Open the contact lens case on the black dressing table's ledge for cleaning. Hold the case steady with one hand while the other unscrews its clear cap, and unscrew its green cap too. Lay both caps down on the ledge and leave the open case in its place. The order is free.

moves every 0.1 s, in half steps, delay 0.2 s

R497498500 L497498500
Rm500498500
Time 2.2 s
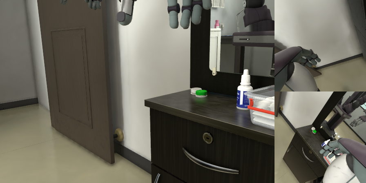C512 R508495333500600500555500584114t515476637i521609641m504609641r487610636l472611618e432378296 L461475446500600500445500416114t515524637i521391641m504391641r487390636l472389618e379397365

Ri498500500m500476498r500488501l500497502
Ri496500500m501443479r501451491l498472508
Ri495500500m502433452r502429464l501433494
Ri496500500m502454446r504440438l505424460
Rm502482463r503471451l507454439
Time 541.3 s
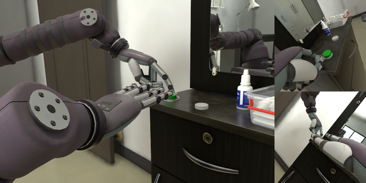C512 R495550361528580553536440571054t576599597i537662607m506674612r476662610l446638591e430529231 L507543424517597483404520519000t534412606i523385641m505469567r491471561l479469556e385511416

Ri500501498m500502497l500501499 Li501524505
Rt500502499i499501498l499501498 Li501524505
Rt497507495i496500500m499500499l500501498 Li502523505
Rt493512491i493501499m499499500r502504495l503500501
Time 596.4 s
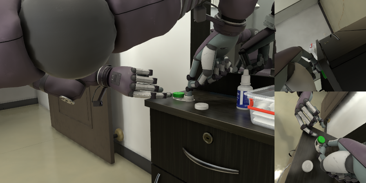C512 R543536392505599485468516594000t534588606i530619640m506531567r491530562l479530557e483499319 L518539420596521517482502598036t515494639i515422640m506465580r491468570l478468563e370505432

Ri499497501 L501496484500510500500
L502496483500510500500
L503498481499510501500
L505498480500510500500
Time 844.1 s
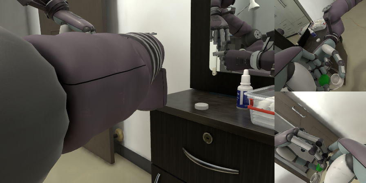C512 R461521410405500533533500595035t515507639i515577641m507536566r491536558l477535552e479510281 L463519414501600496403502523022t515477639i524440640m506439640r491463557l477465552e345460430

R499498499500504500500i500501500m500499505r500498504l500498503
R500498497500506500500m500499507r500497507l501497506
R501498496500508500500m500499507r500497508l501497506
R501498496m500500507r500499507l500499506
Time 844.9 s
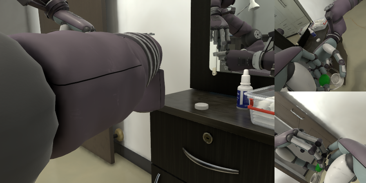C512 R462521410407500537537500593037t515505640i515579641m507535578r491532569l478532561e478509279 L463519414501600496403502523022t515477639i524440640m506439640r491463557l477465552e345460430

Ri501499500
hold
Rt500501500i500495499m500500499
Rt500506500i500488498m500500497r500500498l500500498
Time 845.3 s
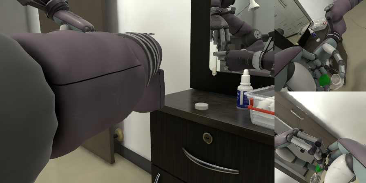C512 R462521410407500537537500593034t515507640i515578641m507535580r491532570l478532562e478509279 L463519414501600496403502523022t515478639i524440640m506440640r491463557l477465552e345460430

Rt501513499i501482496m500500496r500500496l500500497
Rt501518498i501480495m500500496
Rm500500496r500500496l500500497
Rt501518498i502480495m500500496r500501496l500501497
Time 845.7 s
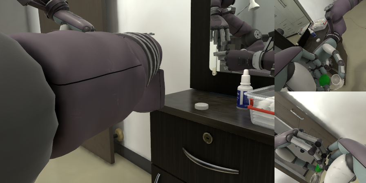C512 R462521410407500537537500593033t515508640i515575641m507535577r491532568l478532561e478509279 L463519414501600496403502523022t515478639i524440640m506440640r491463557l477465552e345460430

Rm500500496
Rm500500496r500501497l500501497 Lm501505498
Rm500500496r500501497
Rm500500496r500501497l499501497
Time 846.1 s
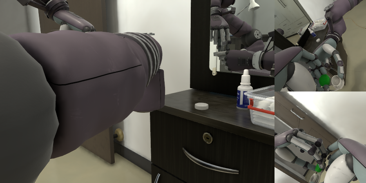C512 R462521410407500537537500593030t515510640i515575640m507535572r491533563l478533557e478509279 L463519414501600496403502523022t514477639i524440641m506440640r491463557l477465552e345460430

hold
Rm500501498r500501498l499501498
hold
Rm500502499r500502498l500501499
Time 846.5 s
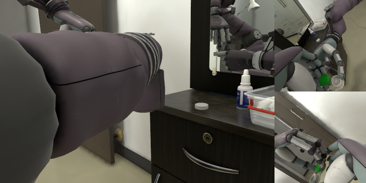C512 R462521410407500537537500593030t515510640i515575640m507536567r491535559l477534553e478509279 L463519414501600496403502523023t514477639i524440641m507440640r491463557l477465552e345460430

hold
Lt503488497
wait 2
R499498499501500501500t502519497i501479494
R499500499503500506500i501478494
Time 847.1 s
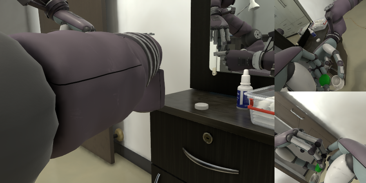C512 R462521410407500537537500593031t515510640i516575640m507537566r491537557l477535552e478509279 L463519414501600496403502523023t515477639i524440641m507439640r491463557l477465552e345460430

R499502499505500513500
R499502499506502517500e497544497
R499502499506502517500
R499500499505502513500
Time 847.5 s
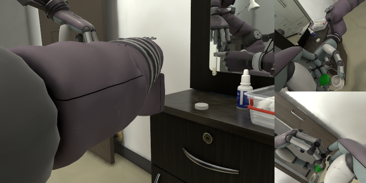C512 R462521410407494536536500593031t516510640i515575640m507537566r491537557l477535552e478513279 L463519414501600496403502523023t515477639i524440641m507439640r491463557l477465552e345460430

hold
Rt500516497i502483496 Lt501490498m499505499
Rt498488502i499510504m500498510r500497509l501497507 Lt498508503i501495502m499498502r500503509l501503508
Rt498485503i499514505 Lt497510503
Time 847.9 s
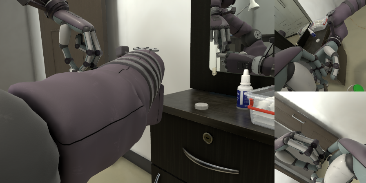C512 R462521410408488537537500593004t517530637i516559637m507537566r491537557l477535552e478517279 L463519413501600496403502523008t517468637i523446639m507442639r491463557l477465552e345460430

R497498497i499515504m500499508r500498508 Lt498511503m499497502r500502508
Rm500500506r500498506l500499505 Lt499503500r500502506l500501505
Ri500499499 Lt500499500m501500500
Ri500495499r500499503 Li500499500m501500499
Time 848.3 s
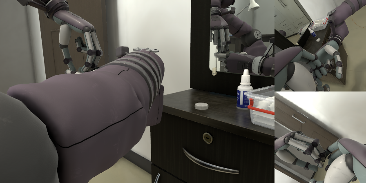C512 R462521410408488537537500593025t515515640i515575642m507535577r491533567l478532560e478517278 L463519414501600496403502522023t514478640i524441641m506440641r491467567l478468560e345460430

Rt500495500i500500499 L497482500t501503500i500495500m500496499
L497458500
L485436508m500496500
L464426522
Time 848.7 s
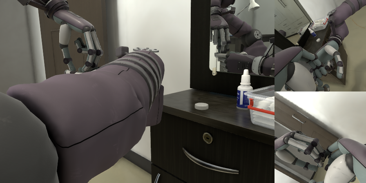C512 R462521410408488537537500593027t515512640i515572641m507535580r491532570l478531563e478517278 L463518414501600496403502522025t515478640i524438641m506438640r491468570l478468563e345460430

R501498499 L437428540
R506498497 L416436554e421480512
R512500492 L402446560e411484514
R519500491 L397450566e407486513
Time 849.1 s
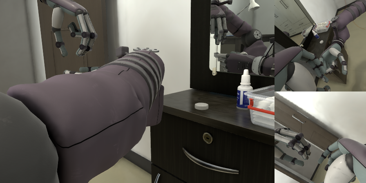C512 R463521410408488537537500593030t515510640i515574641m507535580r491532570l478531563e478517278 L456506419502600497403502522029t515480640i524436641m506435640r491468570l478468563e337455430

R521502489 L398454564e410488507
R518500492 L401454561
R513500495 L413462554
L426466546
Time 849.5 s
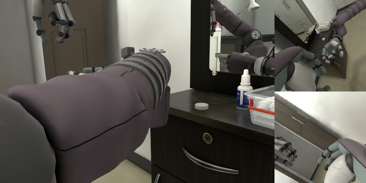C512 R466522408408488537537500593030t515510640i515574641m507535580r491532570l478531563e478518278 L440499429502600497403503522029t515480640i524436641m507435640r491468570l478468563e322453431

R501498499 L448476531
L470486518
hold
hold
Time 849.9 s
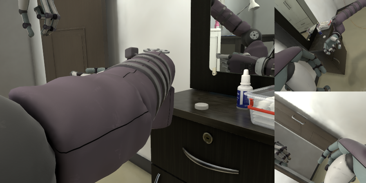C512 R467522408408488537537500593030t515510640i515574641m507535580r491532570l478531563e478518278 L430495435502600497403503522029t515480640i524436641m507435640r491468570l478468563e315452431

hold
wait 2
R497508500e501512501 L497510500e500516503
R497526500e501530501 L497526500e500532503
R497546500e500548503 L497546500e500550503
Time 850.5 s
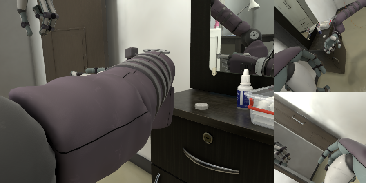C512 R467522408408488537537500593030t515510640i515574641m507535580r491532570l478531563e478518278 L430494436501600496403502522029t515480640i524436641m507435640r491468570l478468563e314452431

R499560499e500560503 L499560499e500558503
R499566499e500564503 L499566499e500560503
R499562499e500562503 L499562499e499558501
R499556499e501558501 L497556500e500556500
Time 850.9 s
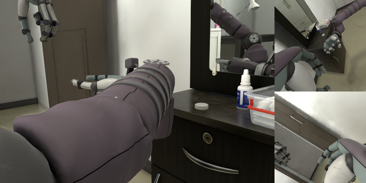C512 R467530408408488537537500593030t515510640i515574641m507535580r491532570l478531563e478526278 L430502436501600496403502523029t515480640i524436641m507435640r491468570l478468563e314460431

R499542499e501550501 L497542500e501556499
L497526500
hold
R497500500
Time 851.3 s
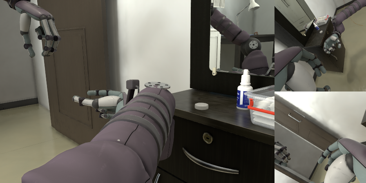C512 R467539408408488537537500593030t515510640i515574641m507535580r491532570l478531563e478535278 L430511436501600496403502522029t515480640i524436641m507435640r491468570l478468563e314469431

hold
hold
Rt500498500i500502500m500500501
Rt500491501i502511501m499501513
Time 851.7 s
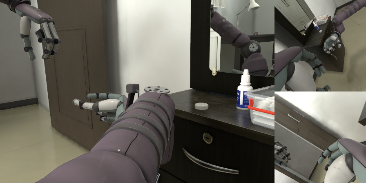C512 R467539408408488537537500593030t515510640i515574641m507535580r491532570l478531563e478535278 L430512436501600496403502522029t515480640i524436641m507435640r491468570l478468563e314470431

Rt500480501i505523501m498517540
Rt500472499i506529500m498549555
Rt500475497i507524499m500564545
Rm501551519
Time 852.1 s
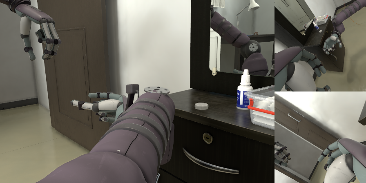C512 R467539408408488537537500593046t515500641i517586642m506537597r491532570l478531563e478535278 L430512436501600496403502522029t515480640i524436641m507435640r491468570l478468563e314470431

Rm502532503
hold
hold
hold
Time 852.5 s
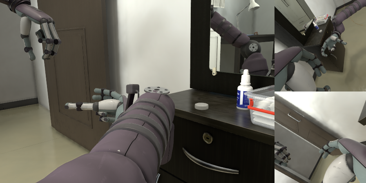C512 R467539408408488537537500593114t515476638i524609641m506602640r491532570l478531563e478535278 L430512436501600496403502522029t515480640i524436641m507435640r491468570l478468563e314470431

hold
Lt500501500i500499500
Lt499507501i499491502m499507496
Lt500522502i497475503m498522479
Lt500535500i496463501m499527460
Lt500536496i494465498m501520452
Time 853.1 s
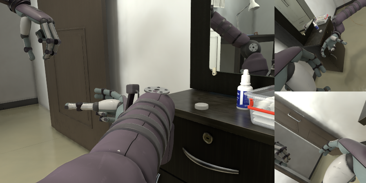C512 R467539408408488537537500593114t515476637i524610641m507610640r491532570l478531563e478535278 L430512436501600496403502522034t515484641i524431642m506440638r491468570l478468563e314470431

Li493479497m502509467
Lm501500483
Li498498499m501500491
hold
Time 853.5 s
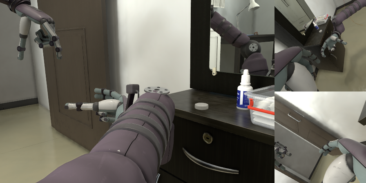C512 R467539408408488537537500593114t515476637i524610641m507610640r491532570l478531563e478535278 L430512436501600496403502522080t515523638i515391641m506465585r491468570l478468563e314470431

Lm500501497
hold
hold
hold
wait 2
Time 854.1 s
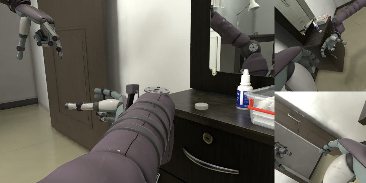C512 R467539408408488537537500593114t515476637i524610641m507610640r491532570l478531563e478535278 L430512436501600496403502522081t515524637i515391640m507465580r491468570l478468563e314470431

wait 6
R499506499500498492500t500508502i500495499m500495500 L497500503497494494500t500493502i500505500
R499516499498496482500t500518502i500488499m500488500 L495502506492486488500t500482502i500512500
R497526500496492469500m500488500 L493506510488478481500i500512500
R496534499495492461500t500513500i500488500m500488500 L494510513482472475500t500488500i500512500
R494538497494490456500t500512500i500487500m500488500 L494512516480468474500t500493500i500512500
